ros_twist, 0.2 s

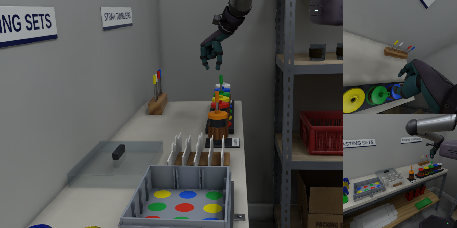R 460 -182 188, -3 -4 -100, 85 -52 0, 16, tips 15 25 125, 15 69 125, 6 44 69, -10 41 63, -22 39 57. Base. Camera 374 1251 385, 16 -95 -25, -99 -16 -5

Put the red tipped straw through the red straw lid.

twist: {linear: {x: 0.183, y: -0.135, z: 0.007}, angular: {x: 0.02, y: -0.03, z: 0.00}}
gripper: {position: 0.016}
thumb: {thumb_x: 0.000, thumb_y: 0.000, thumb_z: 0.000}
index: {index_x: 0.000, index_y: 0.000, index_z: 0.000}
middle: {middle_x: 0.003, middle_y: 0.000, middle_z: 0.006}
ring: {ring_x: 0.000, ring_y: 0.000, ring_z: 0.008}
little: {little_x: -0.002, little_y: 0.002, little_z: 0.007}
cmd_vel: {linear: {x: 0.000, y: 0.000}, angular: {z: 0.00}}
